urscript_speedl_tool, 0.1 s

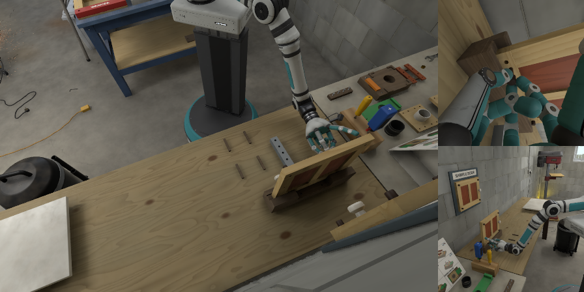R 379 819 430, 27 10 -96, -91 -29 -29, 12, tips 0 -9 147, 111 -36 130, 9 13 148, -9 14 149, 20 7 93. Base. Camera 906, -6 86 50, 100 7 0

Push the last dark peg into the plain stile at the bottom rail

speedl(in_tool([-0.016, -0.012, 0.047, -0.07, 0.07, -0.01]), a=5)
rq_move(255)
set_thumb([0.000, 0.000, 0.000])
set_index([0.000, 0.000, 0.000])
set_middle([0.000, 0.000, 0.000])
set_ring([0.000, 0.000, 0.000])
set_little([0.000, 0.000, 0.000])
set_base([0.000, 0.000, 0.00])
